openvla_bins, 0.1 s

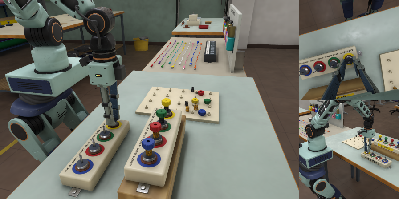R -115 52 670, 4 89 45, 26 -45 86, 27. Base. Camera 1277, -3 -89 -46

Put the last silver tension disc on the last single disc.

128 129 128 128 128 128 43 128 128 128
